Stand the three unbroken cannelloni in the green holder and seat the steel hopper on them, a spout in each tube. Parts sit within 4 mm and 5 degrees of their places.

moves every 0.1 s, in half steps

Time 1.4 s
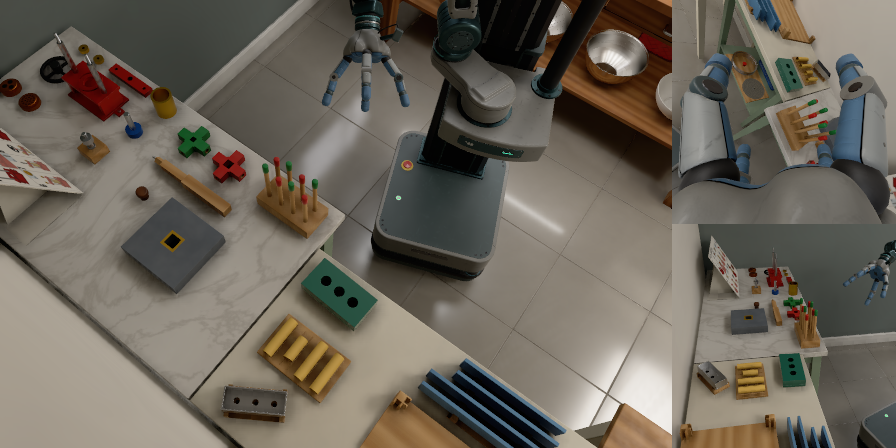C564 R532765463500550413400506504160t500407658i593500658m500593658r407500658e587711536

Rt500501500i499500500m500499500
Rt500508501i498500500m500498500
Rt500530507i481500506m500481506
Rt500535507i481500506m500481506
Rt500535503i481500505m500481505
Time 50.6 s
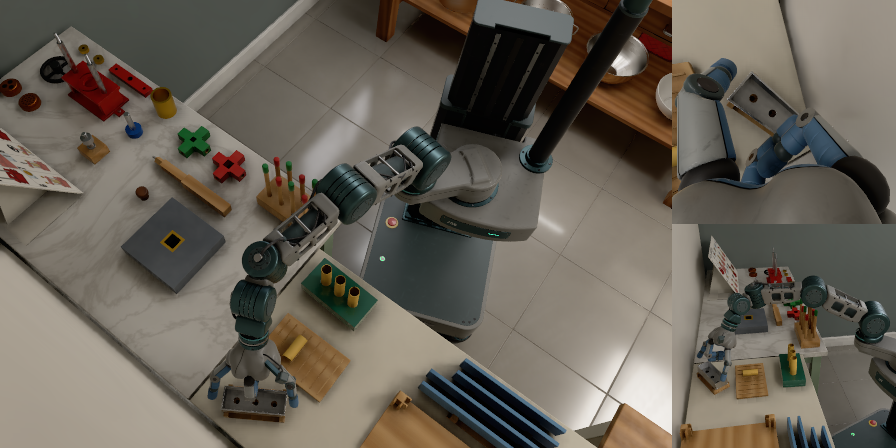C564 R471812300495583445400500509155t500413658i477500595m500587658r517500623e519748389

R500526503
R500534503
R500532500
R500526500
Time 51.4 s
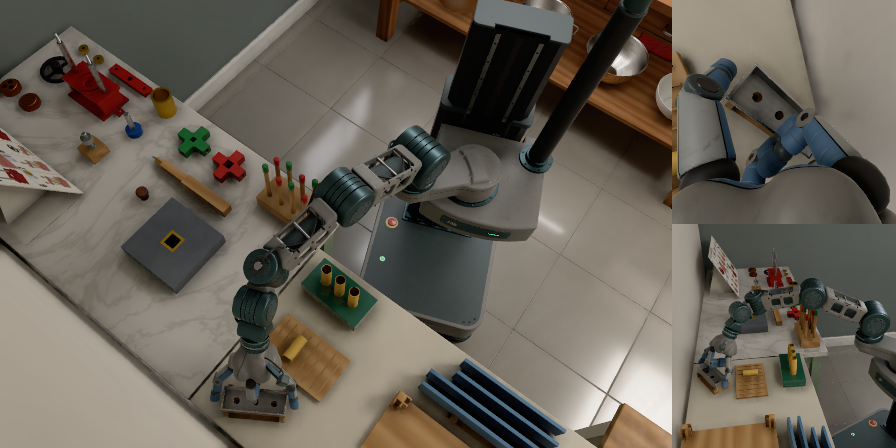C564 R471821300495583445400499509155t500413658i477500595m500587658r517500623e518750389

hold
Rt500508500m500496500
Rm500485504
Rt500508500
Rt500506500m500485503
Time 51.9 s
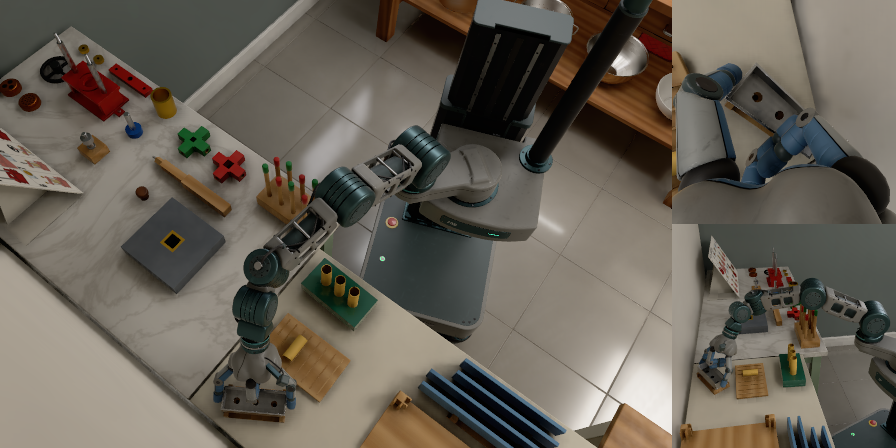C564 R471820300495583445400499509138t500420658i477500595m500578660r517500623e518750389

Rt500507499m500485502
Rt500510499m500485502
Rt500512500
Rt500516500
Rt500519502
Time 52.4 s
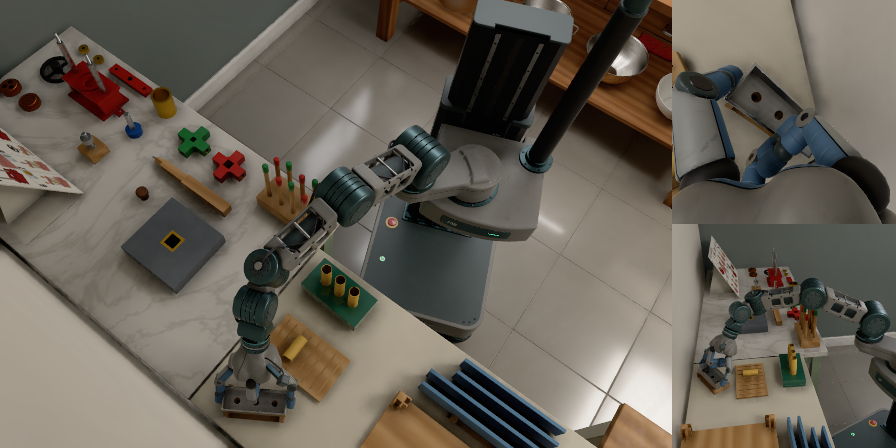C564 R471820300495583445400499509135t500423656i477500595m500577660r517500623e519750389

Rt500521503
hold
hold
R500490500
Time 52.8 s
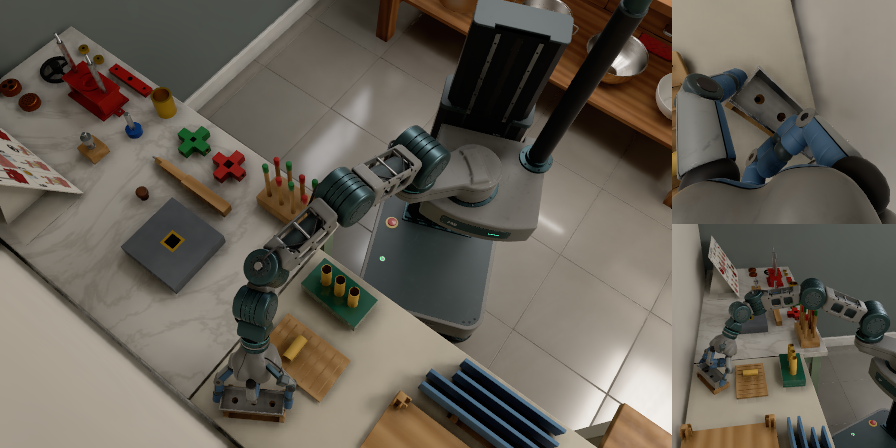C564 R471821300495583445400499509135t500427658i477500595m500582659r517500623e519750389

R500480500
R500466500e499498504
R503456503e502490507
R515450519501504499500
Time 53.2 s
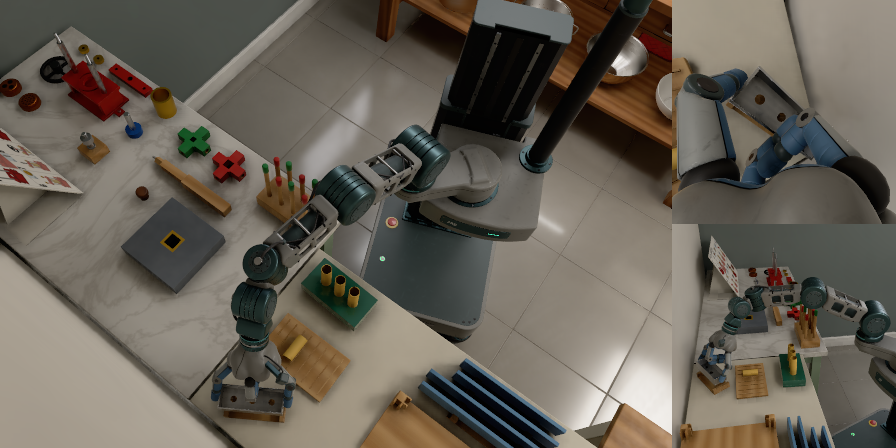C564 R471814300495583445400499509135t500428658i477500595m500582659r517500623e519749390

R529450536501510499500
R544452555501516499500
R553454572501520499500
R566458585503522500500
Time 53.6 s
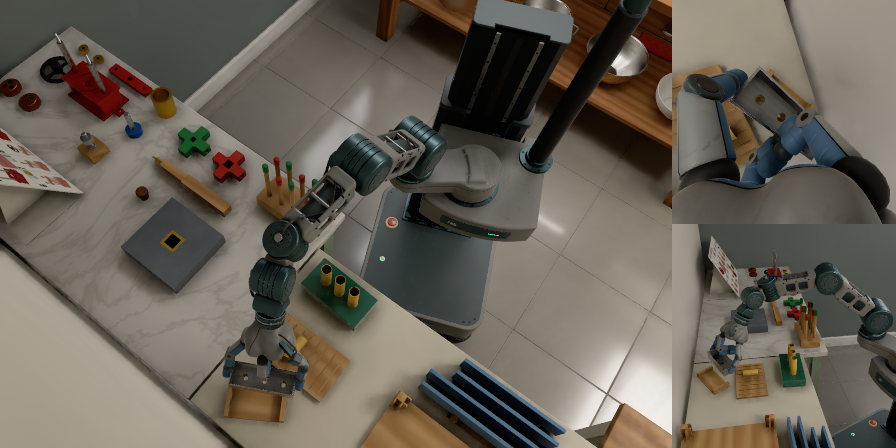C564 R479804311490584446402500519135t500428658i477500595m500582659r517500623e528734401

R572460593503526500500
R576464597503528500500
R579468600501528499500
R580472601501528499500
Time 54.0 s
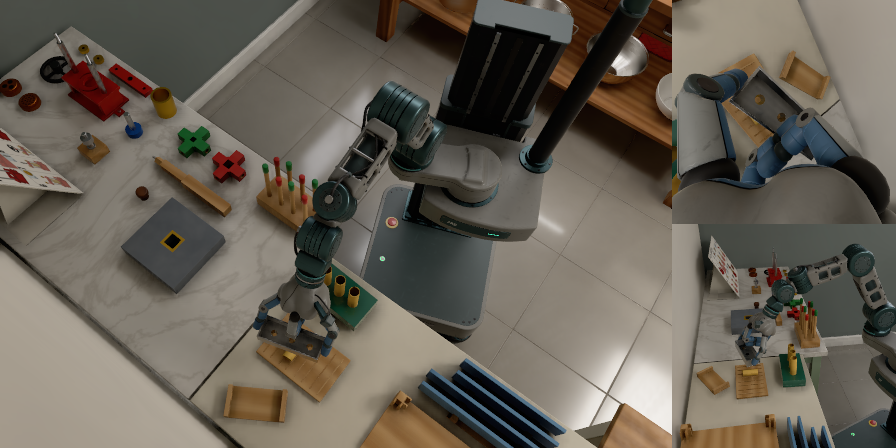C564 R495797331479584449408500538135t500428658i477500595m500582659r517500623e545718421

R579474603500530500500
R576480597500528500500
R569484590500524500500
R561490578501522499500
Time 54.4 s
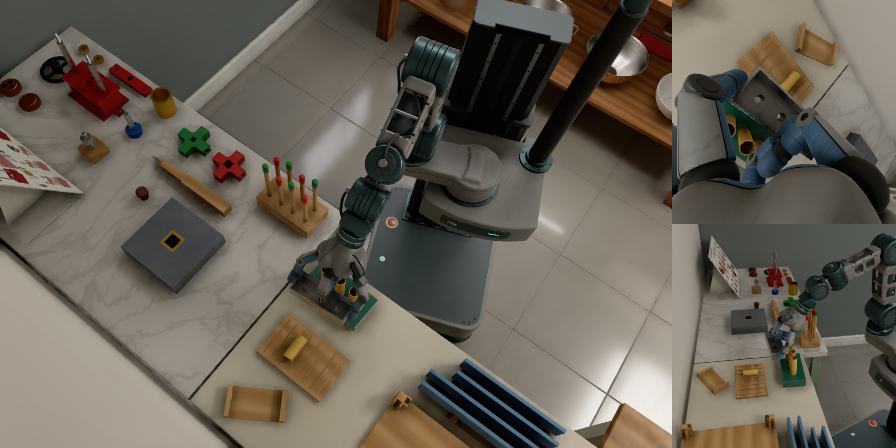C564 R511792352469583454417500556135t500428658i477500595m500582659r517500623e560710442

R551494565501518499500
R539500546500512500500
R525504529500508500500
R512504511
